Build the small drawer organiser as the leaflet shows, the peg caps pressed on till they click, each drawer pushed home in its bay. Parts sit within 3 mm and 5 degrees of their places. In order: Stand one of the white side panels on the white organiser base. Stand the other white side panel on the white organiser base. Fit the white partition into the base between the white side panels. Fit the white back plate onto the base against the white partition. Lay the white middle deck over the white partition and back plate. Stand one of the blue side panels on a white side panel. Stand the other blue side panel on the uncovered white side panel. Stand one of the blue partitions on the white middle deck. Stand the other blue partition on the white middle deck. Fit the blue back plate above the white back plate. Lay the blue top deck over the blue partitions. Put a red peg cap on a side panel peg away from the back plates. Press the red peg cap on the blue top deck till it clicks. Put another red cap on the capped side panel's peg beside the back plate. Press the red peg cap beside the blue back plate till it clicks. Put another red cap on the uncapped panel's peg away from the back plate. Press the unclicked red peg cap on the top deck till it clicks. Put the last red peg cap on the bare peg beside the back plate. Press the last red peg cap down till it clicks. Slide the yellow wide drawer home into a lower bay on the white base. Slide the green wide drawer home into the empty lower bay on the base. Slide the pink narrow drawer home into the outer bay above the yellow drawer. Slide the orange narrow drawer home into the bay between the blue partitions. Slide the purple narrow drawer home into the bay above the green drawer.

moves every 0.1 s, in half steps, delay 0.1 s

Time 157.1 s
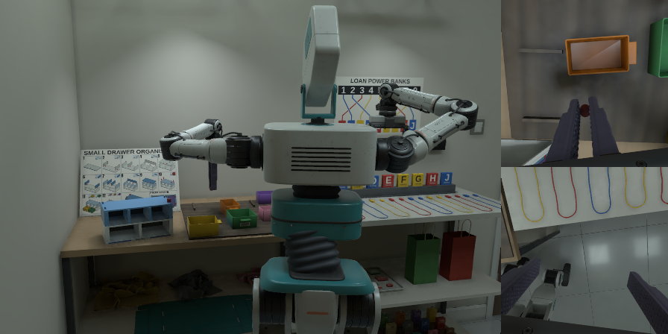C511 R632575668500600500600500494128e676526610 L457613697500600501542501409014e426558626

L433482424498482500500
L433482424498482500500
L433484424498482500500
L435484424498484500500
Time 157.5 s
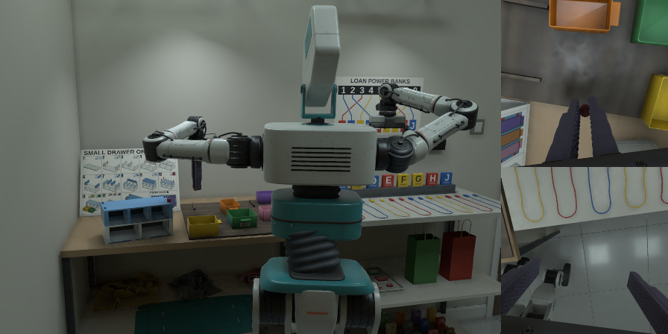C511 R632575668500600500600500494128e676526610 L442609680500600501554501416014e418556607

L435484424498484500500
L436486427498482500500
L437488431500484502500
L442492436500486502500
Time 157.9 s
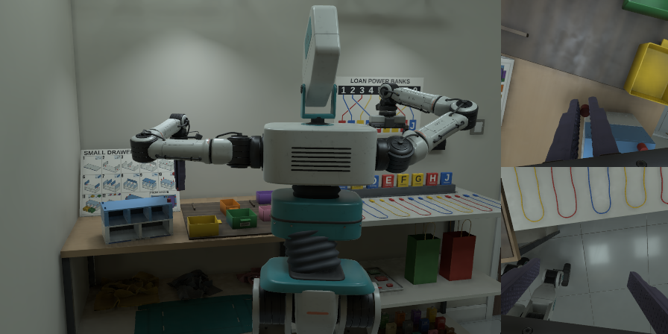C511 R632575668500600500600500494128e676526610 L427605664500600500565500424014e414553589

L457500452498488500500
L472508467498492500500
L487508485
hold
